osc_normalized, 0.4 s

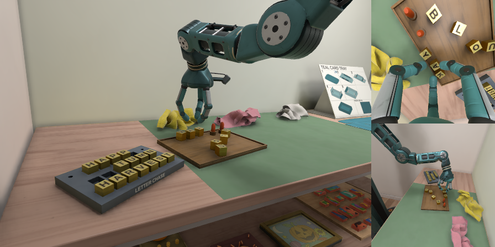R 566 -134 77, 0 1 -100, -39 92 0, 33, tips 0 -25 153, 21 12 153, -22 12 153. Camera 109 419 248, 64 -72 -26, -73 -68 6

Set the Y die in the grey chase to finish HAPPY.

[0.009, -0.146, -0.110, -0.001, 0.006, 0.037, 0.56, 0.000, 0.000, 0.000, 0.000, 0.000, 0.000, 0.000, 0.000, 0.000]
